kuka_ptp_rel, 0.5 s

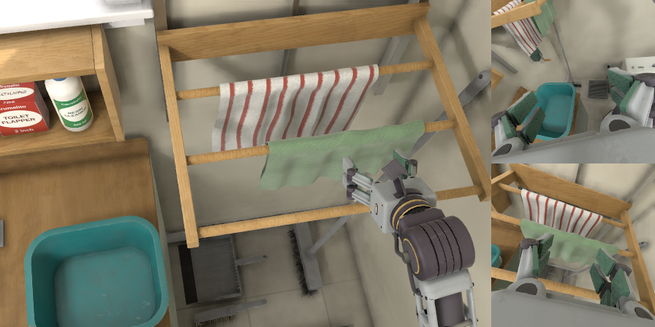R joints -22 98 68 92 -89 83 9, 545 -574 559, 80 -1 -61, 0 -100 1, 76. L joints 66 35 -25 141 -90 87 24, 341 5 415, 29 -77 -57, -94 -35 -2, 112. Torso joints 312. Camera 184 -239 1428, 42 -13 -90, -18 -98 6

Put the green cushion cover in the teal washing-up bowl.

R: PTP_REL {A1 -5.17, A2 1.88, A3 -2.72, A4 -1.17, A5 -0.27, A6 -7.83, A7 0.69}
L: PTP_REL {A1 0.08, A2 -0.05, A3 -0.03, A4 -0.12, A5 0.03, A6 0.03, A7 -0.03}
